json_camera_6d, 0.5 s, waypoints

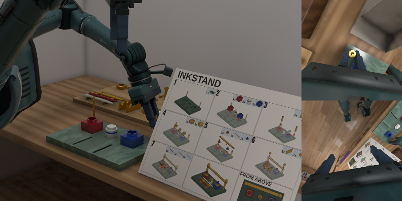R -66 -125 1034, -3 95 32, -18 -32 93, 110. L 13 64 1470, 32 94 15, -41 27 -87, 18. Base. Camera 613, 3 -95 -32
{"right": {"position": [-0.066, -0.125, 1.034], "rotation": [-0.984, 0.027, -0.176, -0.175, -0.317, 0.932], "gripper": 0.110}, "left": {"position": [0.013, 0.064, 1.470], "rotation": [0.857, -0.215, -0.468, -0.407, 0.275, -0.871], "gripper": 0.018}, "base": [0.000, 0.000, 0.000]}

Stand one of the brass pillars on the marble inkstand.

{"right": {"position": [-0.066, -0.125, 1.034], "rotation": [-0.984, 0.028, -0.175, -0.175, -0.317, 0.932], "gripper": 0.110}, "left": {"position": [0.013, 0.069, 1.472], "rotation": [0.855, -0.221, -0.469, -0.407, 0.275, -0.871], "gripper": 0.000}, "base": [0.000, 0.000, 0.000]}
